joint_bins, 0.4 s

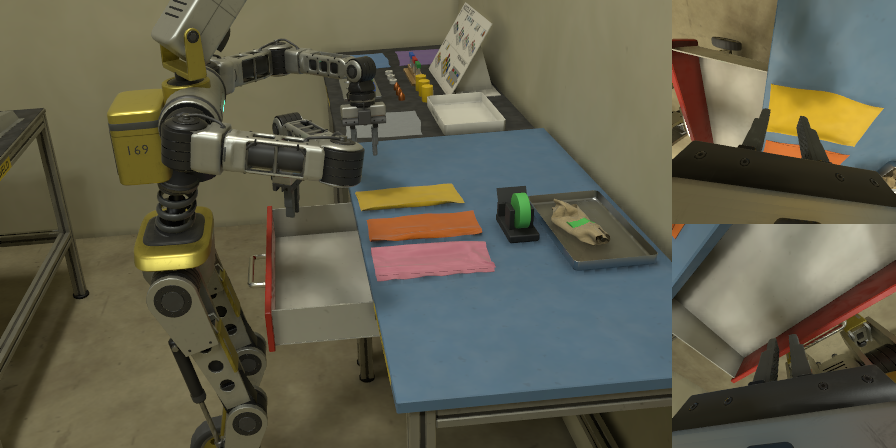R joints 81 13 -96 124 79 -84 -43, 242 16 945, -4 6 -100, -42 -91 -4, 16. L joints 84 54 -84 103 92 -86 -42, 443 218 998, 0 -13 -99, 100 -2 0, 38. Torso joints 462. Base. Camera 239 -1640 1713, 6 90 -44, 99 -9 -6

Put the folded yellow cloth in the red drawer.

132 129 147 89 145 126 139 53 126 116 127 104 125 127 117 89 128 128 128 128
